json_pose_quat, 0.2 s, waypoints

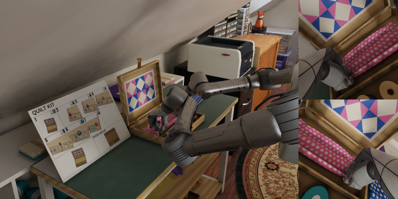R 684 -316 29, -7 1 -100, 100 -1 -7, 0, tips 18 46 133, 18 62 134, 7 48 71, -11 45 64. L 682 -109 29, -7 0 -100, -100 0 7, 0, tips 17 -43 134, 18 -58 136, 7 -47 73, -11 -45 64. Base. Camera 30 950 738, 51 -76 -40, -83 -56 0
{"right": {"position": [0.684, -0.316, 0.029], "rotation": [0.027, -0.709, -0.704, 0.023], "gripper": 0.000, "thumb": [0.018, 0.046, 0.133], "index": [0.018, 0.062, 0.134], "middle": [0.007, 0.048, 0.071], "ring": [-0.011, 0.045, 0.064]}, "left": {"position": [0.682, -0.109, 0.029], "rotation": [0.025, 0.707, -0.707, -0.026], "gripper": 0.000, "thumb": [0.017, -0.043, 0.134], "index": [0.018, -0.058, 0.136], "middle": [0.007, -0.047, 0.073], "ring": [-0.011, -0.045, 0.064]}, "base": [0.000, 0.000, 0.000]}

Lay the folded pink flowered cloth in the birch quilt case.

{"right": {"position": [0.690, -0.316, 0.030], "gripper": 0.016, "thumb": [0.014, 0.028, 0.134], "index": [0.016, 0.072, 0.135], "middle": [0.006, 0.048, 0.080], "ring": [-0.011, 0.043, 0.071]}, "left": {"position": [0.687, -0.109, 0.029], "gripper": 0.016, "thumb": [0.015, -0.028, 0.135], "index": [0.016, -0.073, 0.135], "middle": [0.007, -0.047, 0.080], "ring": [-0.011, -0.044, 0.071]}, "base": [0.000, 0.001, 0.000]}
